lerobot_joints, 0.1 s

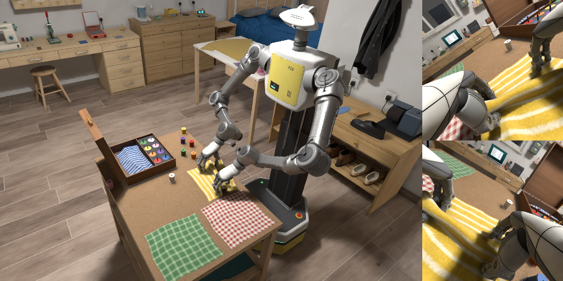R joints 23 29 -68 108 -6 -78 88, 513 -67 16, 3 10 -99, 99 -13 1, 60, tips 13 17 134, 25 86 136, 7 99 135, -11 95 131. L joints 53 42 -104 108 1 -58 112, 534 82 16, 1 -10 -99, -99 14 -2, 26, tips 16 -36 131, 24 -73 134, 7 -84 135, -12 -87 131. Torso joints 822. Base. Camera 1169 888 1054, -46 -66 -59, -83 55 2
{"right_j1.pos": 22.8, "right_j2.pos": 28.8, "right_j3.pos": -67.8, "right_j4.pos": 107.9, "right_j5.pos": -6.0, "right_j6.pos": -78.4, "right_j7.pos": 87.5, "right_grip.pos": 58, "right_thumb_x.pos": 13.0, "right_thumb_y.pos": 16.5, "right_thumb_z.pos": 134.1, "right_index_x.pos": 24.6, "right_index_y.pos": 86.3, "right_index_z.pos": 136.1, "right_middle_x.pos": 6.9, "right_middle_y.pos": 99.2, "right_middle_z.pos": 135.0, "right_ring_x.pos": -11.4, "right_ring_y.pos": 95.4, "right_ring_z.pos": 131.1, "left_j1.pos": 53.3, "left_j2.pos": 42.4, "left_j3.pos": -103.7, "left_j4.pos": 107.9, "left_j5.pos": 1.1, "left_j6.pos": -58.5, "left_j7.pos": 112.0, "left_grip.pos": 25, "left_thumb_x.pos": 16.4, "left_thumb_y.pos": -35.9, "left_thumb_z.pos": 131.0, "left_index_x.pos": 23.9, "left_index_y.pos": -72.9, "left_index_z.pos": 134.0, "left_middle_x.pos": 7.0, "left_middle_y.pos": -83.5, "left_middle_z.pos": 135.0, "left_ring_x.pos": -11.6, "left_ring_y.pos": -86.9, "left_ring_z.pos": 131.2, "t1.pos": 821.8, "forward.pos": 0.0, "left.pos": 0.0, "turn_left.pos": 0.0}

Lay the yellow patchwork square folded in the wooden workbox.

{"right_j1.pos": 22.6, "right_j2.pos": 28.8, "right_j3.pos": -67.8, "right_j4.pos": 107.6, "right_j5.pos": -6.3, "right_j6.pos": -78.0, "right_j7.pos": 87.7, "right_grip.pos": 46, "right_thumb_x.pos": 12.2, "right_thumb_y.pos": 24.1, "right_thumb_z.pos": 133.3, "right_index_x.pos": 24.6, "right_index_y.pos": 83.3, "right_index_z.pos": 135.1, "right_middle_x.pos": 6.9, "right_middle_y.pos": 90.2, "right_middle_z.pos": 135.0, "right_ring_x.pos": -11.4, "right_ring_y.pos": 87.4, "right_ring_z.pos": 131.1, "left_j1.pos": 53.0, "left_j2.pos": 42.3, "left_j3.pos": -103.8, "left_j4.pos": 107.7, "left_j5.pos": 1.1, "left_j6.pos": -58.2, "left_j7.pos": 112.0, "left_grip.pos": 29, "left_thumb_x.pos": 14.4, "left_thumb_y.pos": -28.9, "left_thumb_z.pos": 133.0, "left_index_x.pos": 24.9, "left_index_y.pos": -74.9, "left_index_z.pos": 135.0, "left_middle_x.pos": 6.7, "left_middle_y.pos": -76.9, "left_middle_z.pos": 134.5, "left_ring_x.pos": -11.6, "left_ring_y.pos": -75.9, "left_ring_z.pos": 131.2, "t1.pos": 821.4, "forward.pos": -0.2, "left.pos": 0.2, "turn_left.pos": 0.0}
